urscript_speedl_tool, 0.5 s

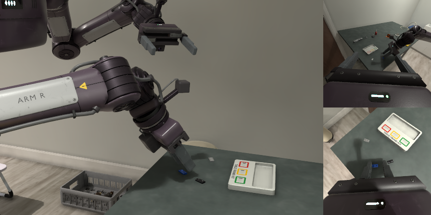R 48 313 713, 50 82 27, 48 0 -88, 31. L 30 99 947, 38 36 -85, -91 -5 -42, 110. Camera 345, 0 26 97, 100 0 0

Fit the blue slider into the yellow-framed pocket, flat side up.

speedl(in_tool([-0.010, -0.013, 0.026, 0.00, 0.00, 0.00]), a=5) # right
rq_move(183) # right
speedl(in_tool([0.000, 0.000, 0.000, 0.00, 0.00, 0.00]), a=5) # left
rq_move(0) # left
